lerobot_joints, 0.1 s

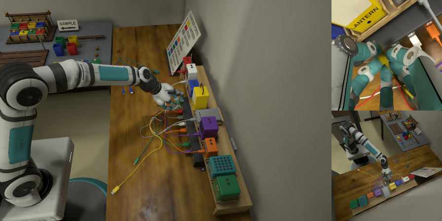R joints -35 22 101 137 -31 67, 653 305 121, 63 1 -78, -78 -1 -63, 13, tips 0 -24 145, 12 -5 147, 6 7 145, -6 8 145, -12 -4 148. Torso joints 470. Base. Camera 511 -348 906, 8 62 -78, 99 -12 1
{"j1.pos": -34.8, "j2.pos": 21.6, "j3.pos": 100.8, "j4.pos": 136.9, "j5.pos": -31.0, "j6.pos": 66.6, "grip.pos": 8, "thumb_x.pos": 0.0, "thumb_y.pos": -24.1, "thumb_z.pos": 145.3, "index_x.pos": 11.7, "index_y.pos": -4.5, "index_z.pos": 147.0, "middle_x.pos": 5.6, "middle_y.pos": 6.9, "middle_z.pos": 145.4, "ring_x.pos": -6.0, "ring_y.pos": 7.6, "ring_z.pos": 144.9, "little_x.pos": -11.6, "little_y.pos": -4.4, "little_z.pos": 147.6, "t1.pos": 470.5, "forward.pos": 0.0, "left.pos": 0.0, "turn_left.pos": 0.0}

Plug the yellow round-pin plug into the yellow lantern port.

{"j1.pos": -34.3, "j2.pos": 22.6, "j3.pos": 99.9, "j4.pos": 136.9, "j5.pos": -30.6, "j6.pos": 66.3, "grip.pos": 0, "thumb_x.pos": 0.0, "thumb_y.pos": -18.0, "thumb_z.pos": 142.3, "index_x.pos": -2.1, "index_y.pos": 0.5, "index_z.pos": 138.9, "middle_x.pos": -1.8, "middle_y.pos": -1.5, "middle_z.pos": 138.8, "ring_x.pos": -0.4, "ring_y.pos": -0.2, "ring_z.pos": 139.2, "little_x.pos": 3.3, "little_y.pos": 0.7, "little_z.pos": 138.4, "t1.pos": 470.5, "forward.pos": 0.0, "left.pos": 0.0, "turn_left.pos": 0.0}
